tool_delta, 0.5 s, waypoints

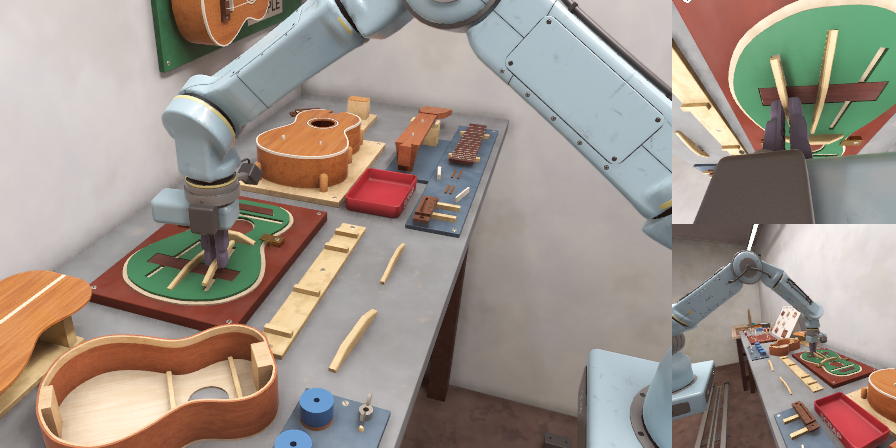R -149 442 700, 0 100 0, -98 0 19, 5. Base. Camera 488, 1 49 87, 100 -2 0

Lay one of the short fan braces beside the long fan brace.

R499500504500500500495 B500500500
